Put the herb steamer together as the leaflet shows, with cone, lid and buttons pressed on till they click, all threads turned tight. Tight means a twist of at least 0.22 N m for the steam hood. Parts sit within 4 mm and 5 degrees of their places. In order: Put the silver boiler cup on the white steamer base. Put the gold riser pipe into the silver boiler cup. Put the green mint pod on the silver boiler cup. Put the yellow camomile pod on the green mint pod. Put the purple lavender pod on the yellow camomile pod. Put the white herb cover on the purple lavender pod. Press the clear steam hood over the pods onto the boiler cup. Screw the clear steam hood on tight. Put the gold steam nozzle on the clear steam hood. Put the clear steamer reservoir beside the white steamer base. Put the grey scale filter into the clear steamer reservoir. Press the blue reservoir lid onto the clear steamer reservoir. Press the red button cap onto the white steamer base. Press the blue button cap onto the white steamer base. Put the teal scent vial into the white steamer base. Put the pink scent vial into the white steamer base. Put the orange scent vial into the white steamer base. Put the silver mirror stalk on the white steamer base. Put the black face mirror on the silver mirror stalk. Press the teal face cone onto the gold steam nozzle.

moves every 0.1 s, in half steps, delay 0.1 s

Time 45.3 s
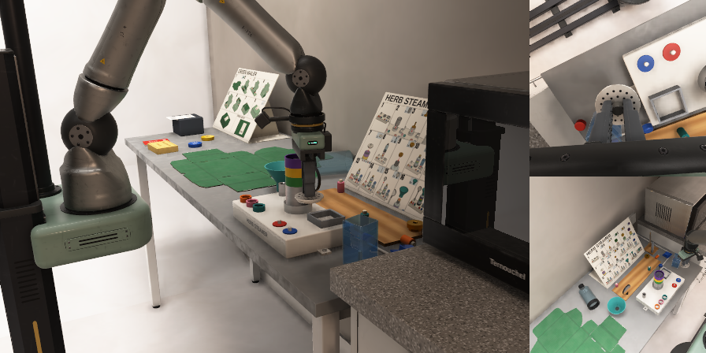C517 R516584513500600500492500600012e446473537

R496446561
R496464576
R496476588
R496484599
R495492601
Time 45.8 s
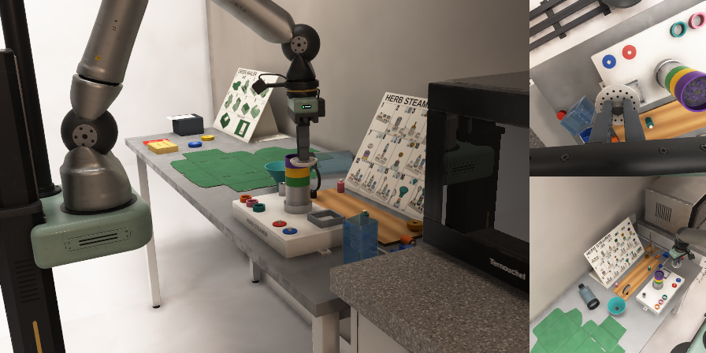C517 R515574535500600500492500600012e438469543

R495498601
R495500597
R495506580
R497514557
R500510528
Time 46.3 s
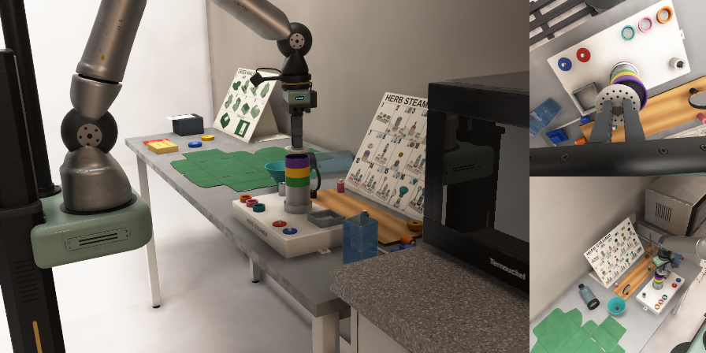C517 R514575558500600500492500600012e437469549

hold
R498500499
hold
R500502500
R502506501
R502514501
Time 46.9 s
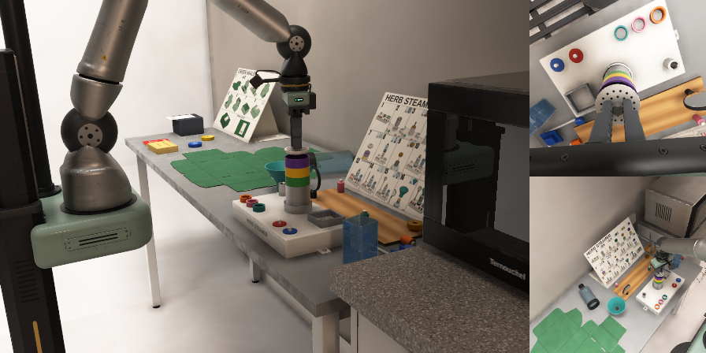C517 R514576559500600500492500600012e438469550

R500518500
R500520500
R500512500
hold
hold
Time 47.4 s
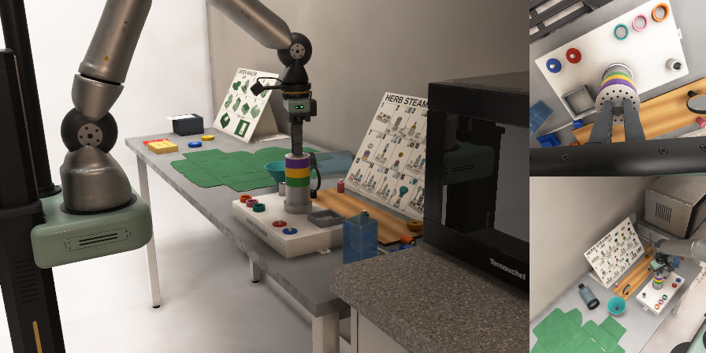C517 R514580559500600500492500600012e440470550

R500502500499500502510
R500502500499500502508
R500502500500500500500
hold
hold
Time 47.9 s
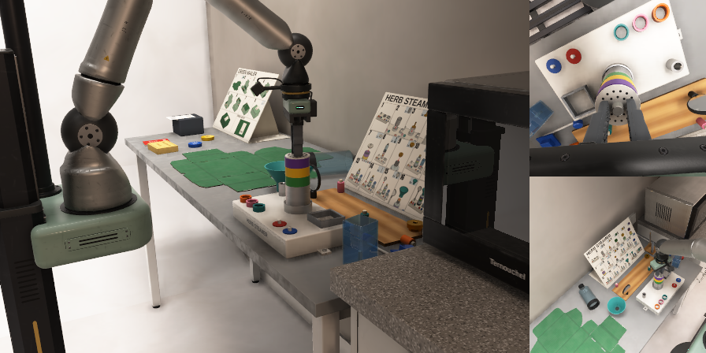C517 R514580559500600500492500600020e440470550

hold
R500478500
R500460504
R506466524
R514486546
